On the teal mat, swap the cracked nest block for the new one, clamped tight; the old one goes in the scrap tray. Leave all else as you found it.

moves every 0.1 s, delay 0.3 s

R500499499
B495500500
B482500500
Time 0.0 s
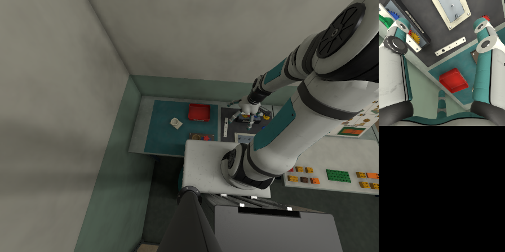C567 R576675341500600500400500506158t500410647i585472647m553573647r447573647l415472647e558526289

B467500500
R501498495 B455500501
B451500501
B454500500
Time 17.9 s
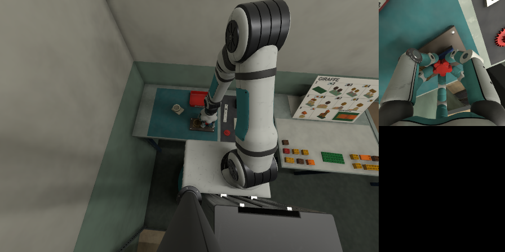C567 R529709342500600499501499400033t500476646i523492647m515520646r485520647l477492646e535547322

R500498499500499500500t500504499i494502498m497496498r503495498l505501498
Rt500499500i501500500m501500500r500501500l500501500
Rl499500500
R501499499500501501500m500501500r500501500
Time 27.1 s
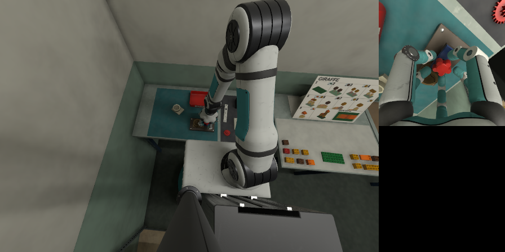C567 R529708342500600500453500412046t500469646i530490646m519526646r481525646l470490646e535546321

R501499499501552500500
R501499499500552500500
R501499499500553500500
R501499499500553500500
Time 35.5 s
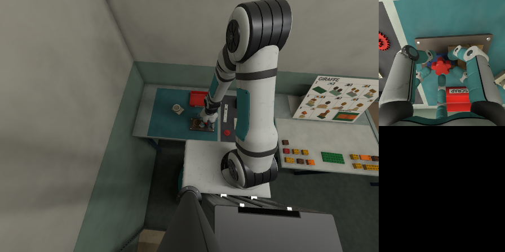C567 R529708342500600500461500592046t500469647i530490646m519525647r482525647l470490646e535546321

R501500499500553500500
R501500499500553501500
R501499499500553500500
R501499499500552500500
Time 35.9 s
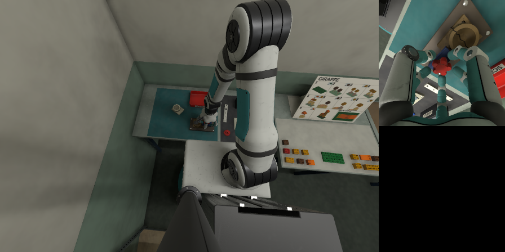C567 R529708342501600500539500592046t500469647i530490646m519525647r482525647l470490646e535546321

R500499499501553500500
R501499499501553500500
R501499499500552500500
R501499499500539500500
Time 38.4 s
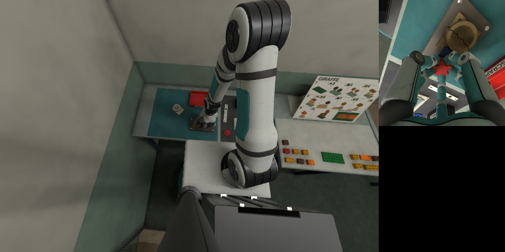C567 R529708342500600500531500595022t500481646i518494646m511516646r488515646l482494646e535546321

R501498500500450501500
R500498500500448500500
R500498500500448500500
R501498500500449500500
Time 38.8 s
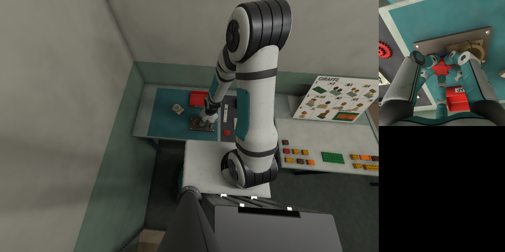C567 R529708342500600500457500590022t500481646i518494646m511515646r489515646l482494646e535546321

R501498500500449500500
R500498500500448500500
R500497500500447500500
R501496500500447501500
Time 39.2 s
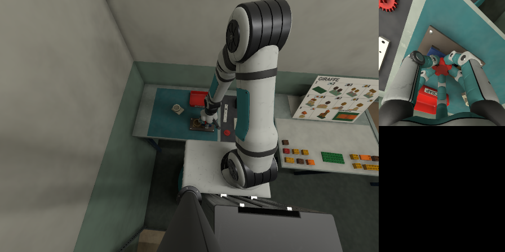C567 R529708342500600500406500534022t500481646i518494646m511515646r489515646l482494646e535546321

R501495500500447501500
R500495500501446500500m479473476r520471475l532509475
R500496500501460500500
R501498499500482500500
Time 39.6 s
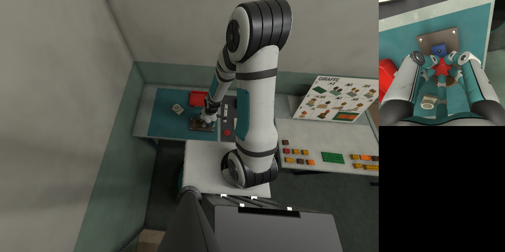C567 R529708342500600499409500458022t500481646i518494646m511516646r489516646l482494646e535546321

hold
hold
R500498498500501500500
R497491498500507500500
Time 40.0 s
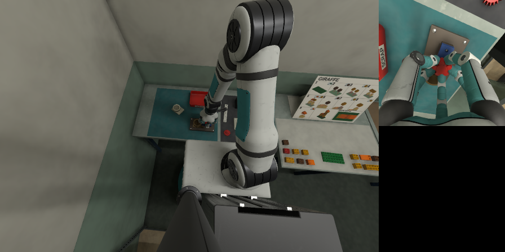C567 R529707342500600500438500421022t500481646i518494645m511516646r488515646l482494646e535545320

R492484498500514500500
R480486497500525500500
R468493496500534500500
R462497497500538500500
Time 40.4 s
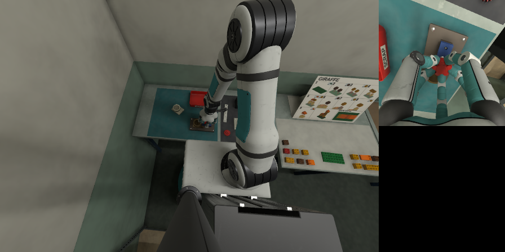C567 R528705342500600500433500426022t500481646i518494645m511516646r488515646l482494646e535544319

R461499496500539501500
R462499496501540501500
R462500495500540500500
R461501496500540501500
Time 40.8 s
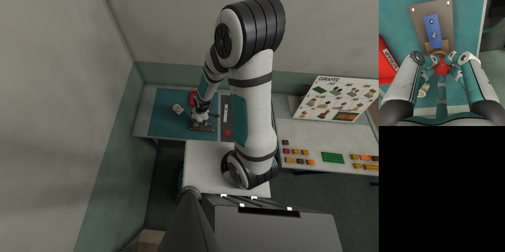C567 R514702341501600500405500468022t500481646i518494645m511516646r488515646l482494646e528542314

R463506496500541501500
R468518496500543501500
R474527497500542501500
R486530498500531501500
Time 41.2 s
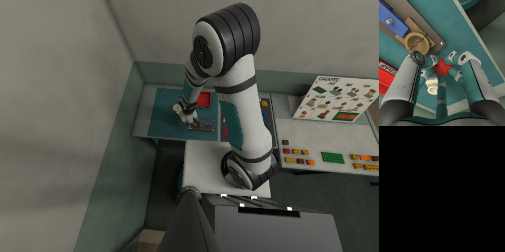C567 R497703339500600500404500527022t500481646i518494645m511516646r488515646l482494646e518544311

R496527499500518501500
R501518499500508501500
R501510499
hold
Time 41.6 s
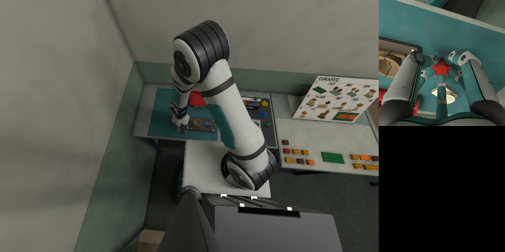C567 R488715338500600500430500572022t500481646i518494645m511516646r488515646l482494646e508553315

hold
R501500500
hold
Rt500518490i477507485m485480485r515479485l525507484
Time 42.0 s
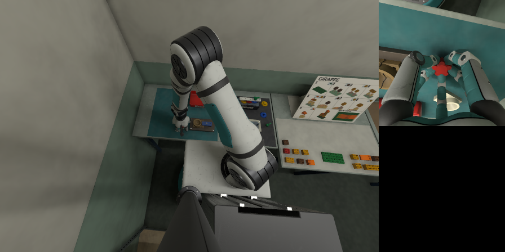C567 R488719338500600500433500574022t500481646i518494645m511516646r488515646l482494646e505558318

R501499499t500505497i493502496m495494496r505493496l508502496
Rt500499500i501500500m500500501r499500500l499500500
R501499499m500500499
Rm500500499r500500499
Rt500500499i500500499m500500499r500500499l500500499
Rt500497499i502499499m501502499r499502499l498499499
Rt500492500i507498500m504506500r496506500l493498500
Rt500488500i512496500m508510500r493510500l488496500
Rt500488501i513496501m508511501r492511501l487496501
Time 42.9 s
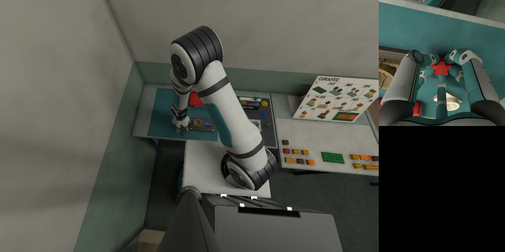C567 R488719338500600500433500574028t500478646i521493646m513518646r487518646l479493646e505558317

R500496499500501500500t500489501i512496501m507510501r493510501l488496501
R501487499500503500500t500490500i511496500m506509500r494509500l490497500
R504476499500509500500t500490500i510497500m506508500r494508500l491497500
R515467500500526500500i506498500
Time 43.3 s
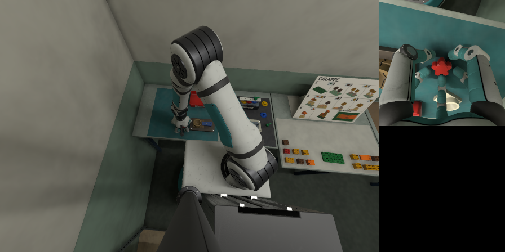C567 R488719338500600500433500575052t500465646i533489646m520528646r480527647l467489646e505558318

R529465501500542500500l496499500
R545477503500550500500t500499500r499502500
R555491503500553499500
R559498503500554499500i501500500
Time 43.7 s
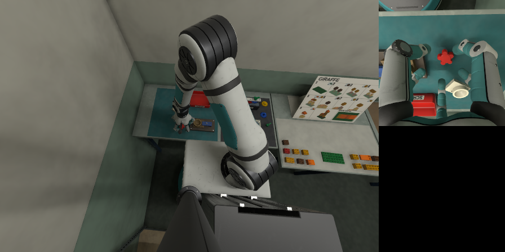C567 R492708339500600500457500590074t500454647i543486646m526536647r474536647l458486647e511550313

R558500503500553500500
R557502503500552500500
R551507503500548499500
R533517501500535499500
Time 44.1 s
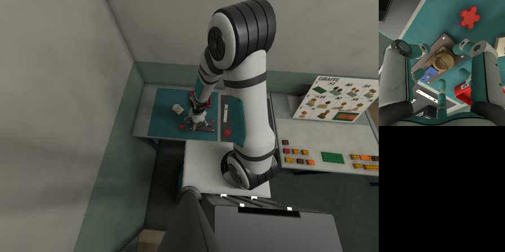C567 R518704341499600500544500590075t500454647i543486646m527537647r473537647l456486646e529543316

R515524500500520499500
R505521499500508499500
R502512499501502500500
R501504499
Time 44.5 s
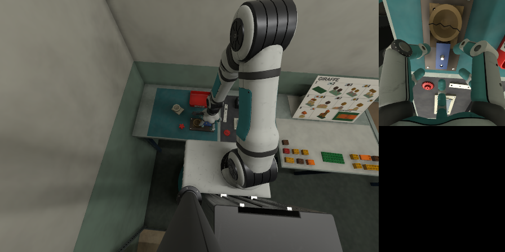C567 R532709342500600500583500556075t500454647i544486646m527537647r473537647l456486646e536546321

hold
hold
Rt500502500i499500501m499498500r501498500l502501500
Rt500506500i495501500m497495500r503495500l505502500
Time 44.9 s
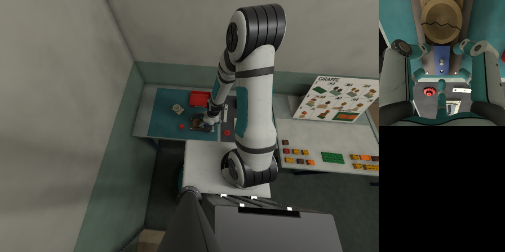C567 R533714342500600500585500553075t500454647i544486646m527537647r473537647l456486646e537551326

Rt500509500i492502500m495493500r505492500l508503500
R501501499t500510500i489503500m494491500r507491500l510503500
Rt500511500i489504500m493491500r507491500l511503500
Rt500505500i489504500m493490500r507491500l511503500
Rt500498500i499500500m493490500r507490500l511504500
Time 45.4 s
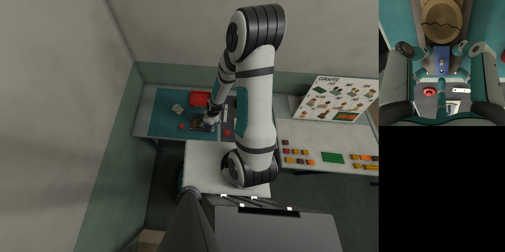C567 R533714342500600500585500553062t500461647i539487646m523532647r476532647l462488647e537551326

Ri502499500m493490500r507490500l512504500
Rt500504499i496501499m499499499r502498499l501501499
R501502499t500509498i491503498m498498497r502497497l503501497
Rt500512497i486505496m496495495r505494494l505502495
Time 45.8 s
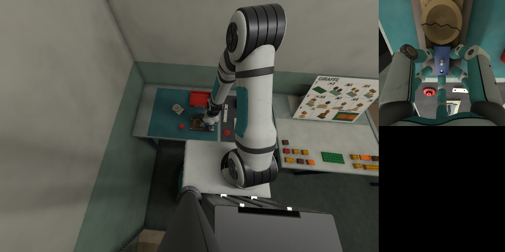C567 R533714342500600500585500553043t500465647i533489647m515521647r484522648l475492647e537551326

Rt500509497i487503496m496495496r505492494
Ri490499497r506492495l504501498
Ri491497497
R501500500
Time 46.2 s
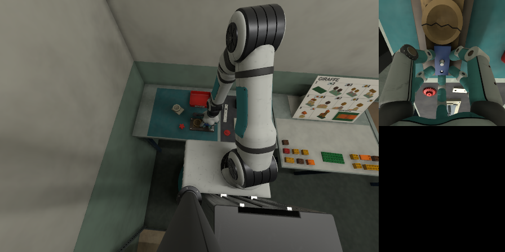C567 R533714342500600500585500553037t500468646i530493646m513517645r484522646l479493644e537551326

R501495500
R501490500i491496497m498497498l503502498
R501486499
R498484499i490496497m497498499l502503499
R488481499
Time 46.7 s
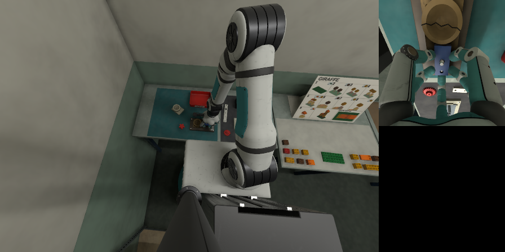C567 R533714342500600500585500553037t500468646i530493646m512517644r484521646l480493644e537550326

R475480499i489495497r505494497
R458486500
R445495500
R440499500
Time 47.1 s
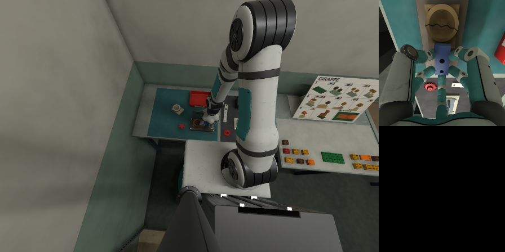C567 R530707342500600500585500553036t500468646i530493646m513517644r485521646l480493644e536545320

R439499499
R439499499
R439500499
R439500500
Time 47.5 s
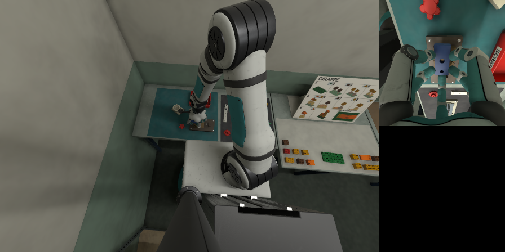C567 R509704342501600500585499553037t500468646i530492646m513517644r485521646l480493644e523544314

R441504500
R449517499
R460529499
R478533500
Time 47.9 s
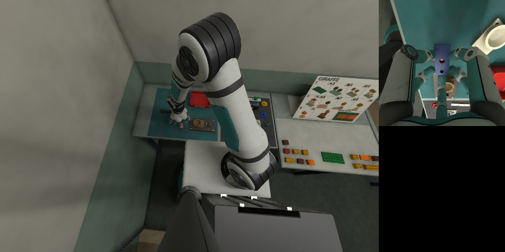C567 R482704342501600500585499553036t500468646i530492646m513517644r485521646l480493644e509548310

R493530500
R500521499500500501500
R501511499
R501504499
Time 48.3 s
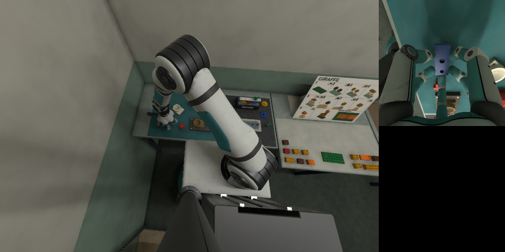C567 R465715341501600500585499553036t500468646i530492646m513517644r485521646l480493644e497560312

hold
hold
Rt500505499i493499498m497499499r503495498l502502499
Rt500502500i498499500m499500500r501499500l501501500
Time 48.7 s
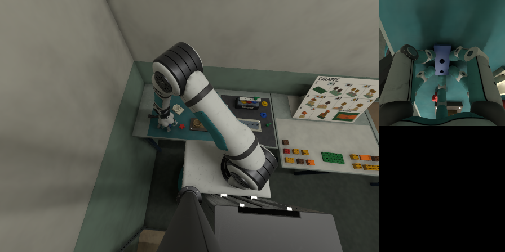C567 R464721341500600500585500553036t500468646i530493646m513517644r485521646l479493644e494565314

Rt500499500i501500500m501500500r500501500l499500500
Rm501500500
Rt500498500i501499500m501501500r499501500l499500500
Ri501498500l498500500
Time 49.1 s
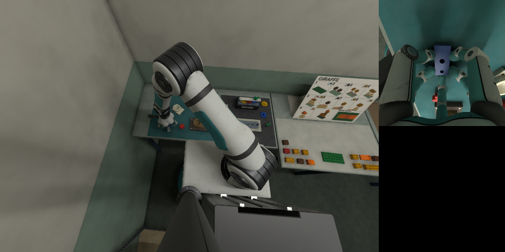C567 R464721341500600500585500553037t500468646i531493646m513517645r485521646l479493644e494565314

R501500500t500496500i503497500m502503500r497504500l496499500
Rt500491500i508495500m506509500r493510500l489496501
R501500499t500485500i512492501m510515501r489515500l484495502
Rt500484501i515492501m509515502r488516501l484495502
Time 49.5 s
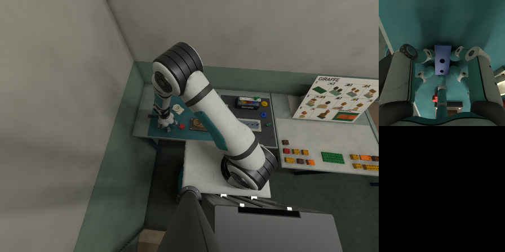C567 R464721341500600500585500553039t500467646i532493646m514518645r484522646l478493644e494565314

Rt500487501i513493501m507510502r490513501
R502498499t500497501i511494501r493509501l494498501
R502491499500499500500t500504500i500500501m502503501r499501501
R503481500500498500500t500505500m501502500r502497500
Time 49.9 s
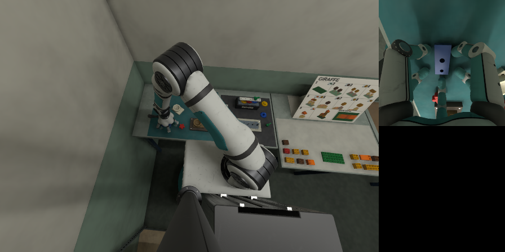C567 R464721341500600500585500553068t500453646i540487646m523530646r475534646l464489646e494565314

R509469500500493500500t500505500
R518464499500488500500t500501500i499501500r501499500
R533470499500486500500t500504499i495502499m497496499r503496499l505501499
R547480500500484500500t500502500i498501500m500501500r501499500l499499500
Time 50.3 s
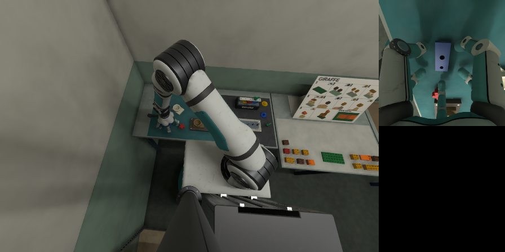C567 R464717341500600500584500554078t500452647i547484647m526535647r471540647l458487647e496562312

R553490501500484500500i498501500m499499500r501499500l501500500
R555497501500484499500m501502500r501499500l497499500
R556500500500484499500m501501500
R555500500500484500500
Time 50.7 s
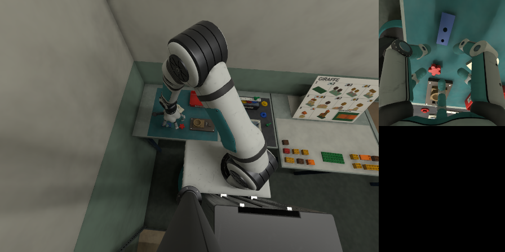C567 R478705342500600500571500570072t500455646i543486646m525534646r473537646l460487646e507550310

R551503501500484500500
R545508500500486499500
R528515499500490499500
R512520499500494499500
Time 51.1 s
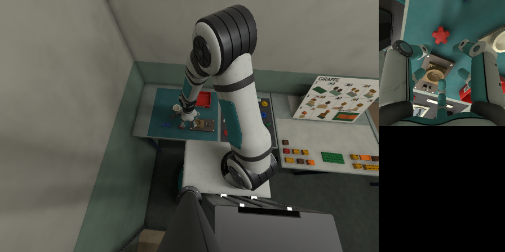C567 R501704343499600500552500585072t500456647i543486647m526536646r474536646l458486646e519545314

R503517500
R501510499
R501504499
hold
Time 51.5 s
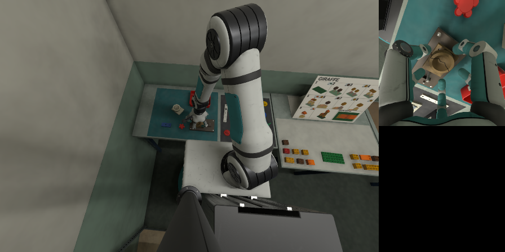C567 R514711343500600500538500593072t500456647i543486647m526536646r474536646l457486646e524549321

hold
R500499499t500502500i498501500m499499500r501499500l501501500
Rt500506500i495502500m497496500r503496500l504502500
Rt500509500i492503500m495493500r505494500l508503500
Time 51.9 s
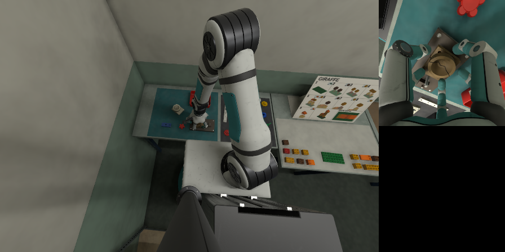C567 R514714343500600500538500593072t500456647i543486647m526536646r474536646l457486646e523552323

Rt500510500i490503500m494491500r506492500l510503500
Rt500511500i489503500m493491500r506491500l511503500
Rt500505500i489503500m494491500r506491500l511503500
Rt500500499i495502500m500501500r499500500l500499500
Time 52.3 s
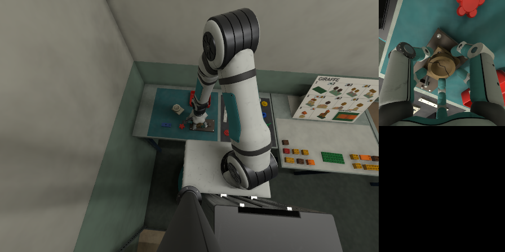C567 R514714343500600500538500593060t500463647i537488647m522531646r477532646l462488646e523552323

Rt500506497i494502497m496494497r504495497l506502497
Rt500514494i484505492m490486492r510486492l516506492
Rt500521491i475508486m484478487r516478487l526509487
Rt500521491i474509486m483477486r516477487l527509487
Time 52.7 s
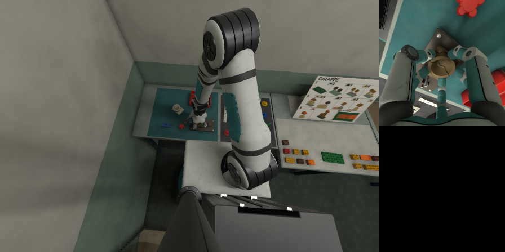C567 R514713343500600500538500593051t500466647i531490648m520527647r480528647l467489647e523551323

Rr516477487l526509487
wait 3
R501494500
R501488500
R502480502501502500500
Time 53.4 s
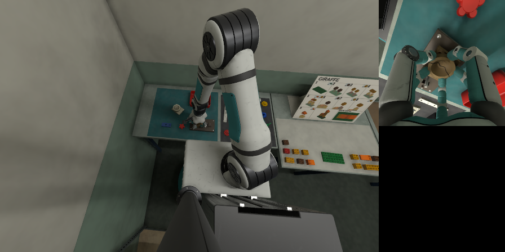C567 R514714343500600500538500593047t500469646i529490646m519525646r481527646l469490646e523552323

R502474508501504500500
R503476523500506500500t500519491i476509487m483479486r515476486
R505481540500508500500
R507489551500509500500
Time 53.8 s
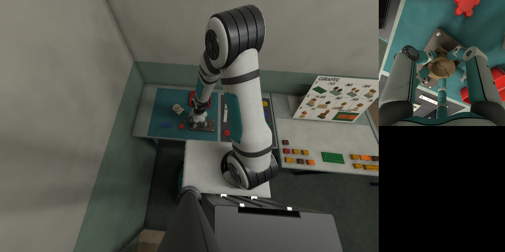C567 R514709344500600500539500592047t500469646i529490646m519525646r481528646l469490646e525548320

R507496555500509500500
R506499556500509500500
R506499555500509500500
R506500549500508500500
